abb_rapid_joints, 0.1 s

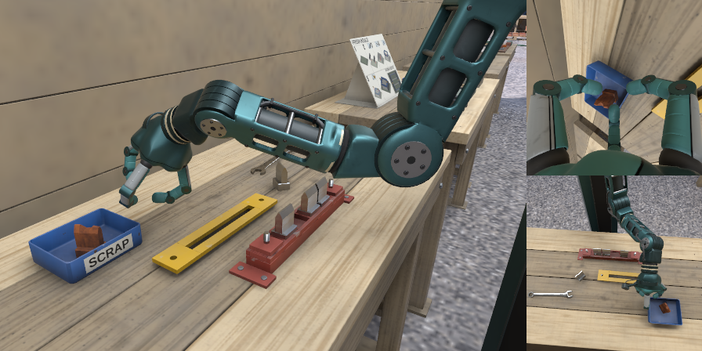R joints -5 11 97 -36 -52 -125, 602 -14 80, 49 -2 -87, -70 58 -41, 39, tips 0 -28 136, 24 14 136, -24 14 137. Torso joints 696. Base. Camera 301 563 389, 13 -91 -40, -99 -15 1
MoveAbsJ [-4.9,11.3,97.4,-35.5,-51.6,-125.5], vmax, fine, tool0;
g_MoveTo 39.1;
Set_thumb [0.0,-27.8,136.4];
Set_index [24.3,14.0,136.2];
Set_middle [-24.0,13.8,136.7];
Set_torso [695.6];
Set_base [0.0,0.0,0.0];

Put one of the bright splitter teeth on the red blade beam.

MoveAbsJ [-1.9,-0.1,104.7,-50.6,-43.9,-104.2], vmax, fine, tool0;
g_MoveTo 38.9;
Set_thumb [0.0,-27.6,136.4];
Set_index [24.7,14.6,136.2];
Set_middle [-24.0,13.7,136.6];
Set_base [0.1,0.0,0.0];
